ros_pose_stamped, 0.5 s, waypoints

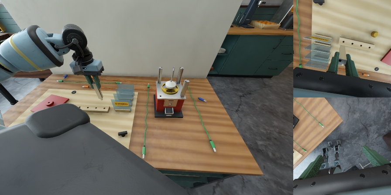R 378 -280 406, -1 1 -100, 0 -100 -1, 110. L 363 461 200, 0 0 -100, -48 88 0, 18. Base. Head 32 45. Camera 154 43 521, 60 37 -71, 53 -85 0
right_pose: {position: {x: 0.3780, y: -0.2803, z: 0.4056}, orientation: {x: -1.000, y: -0.002, z: 0.004, w: 0.003}}
right_gripper: {position: 0.1100}
left_pose: {position: {x: 0.3627, y: 0.4606, z: 0.1995}, orientation: {x: -0.247, y: 0.969, z: -0.001, w: 0.002}}
left_gripper: {position: 0.0177}
base: {forward: 0.0000, left: 0.0000, turn_left: 0.000}
head: {pan: 0.560, tilt: 0.789}

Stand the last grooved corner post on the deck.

right_pose: {position: {x: 0.3783, y: -0.2810, z: 0.4053}, orientation: {x: -1.000, y: -0.003, z: 0.005, w: 0.005}}
left_pose: {position: {x: 0.4265, y: 0.3589, z: 0.2495}, orientation: {x: -0.251, y: 0.968, z: 0.000, w: 0.000}}
left_gripper: {position: 0.0000}
base: {forward: 0.0001, left: -0.0001, turn_left: 0.000}
